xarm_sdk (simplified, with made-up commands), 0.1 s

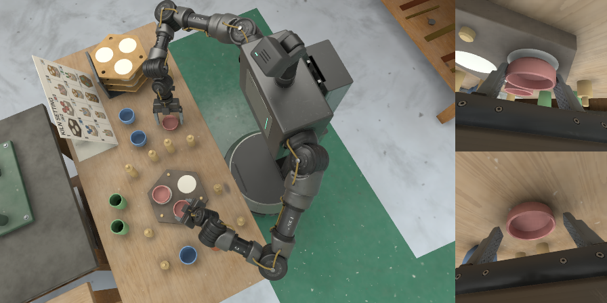R 453 -237 29, 14 40 -91, -94 35 0, 100. L 529 179 47, 39 -47 -79, 77 64 0, 73. Base. Camera 420 487 1495, -11 -31 -94, -93 37 -2
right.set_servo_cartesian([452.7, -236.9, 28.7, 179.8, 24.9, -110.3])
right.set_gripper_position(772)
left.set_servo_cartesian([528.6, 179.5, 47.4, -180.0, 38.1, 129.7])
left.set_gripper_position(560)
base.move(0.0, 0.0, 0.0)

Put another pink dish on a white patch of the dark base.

right.set_servo_cartesian([453.6, -235.8, 20.5, 180.3, 25.2, -110.1])
right.set_gripper_position(463)
left.set_servo_cartesian([528.4, 179.4, 43.5, -180.1, 38.1, 129.6])
left.set_gripper_position(684)
